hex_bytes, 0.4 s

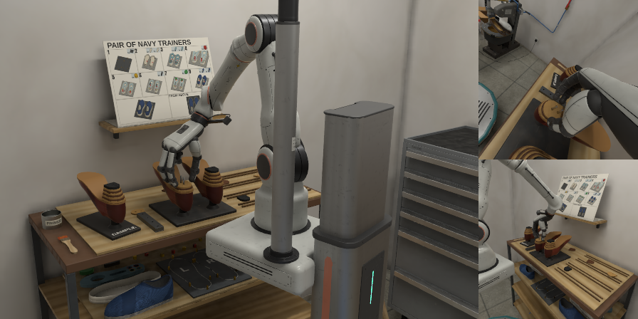R -188 565 1651, 0 100 0, -82 0 -57, 48, tips 21 32 176, 34 101 178, 9 101 177, -14 57 91, -31 56 82. Base. Camera 717, 0 29 96, 100 0 0

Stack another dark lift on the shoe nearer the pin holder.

8007FD7E4800800800A1A8008008008008008008008008008028018118097F2813800800800
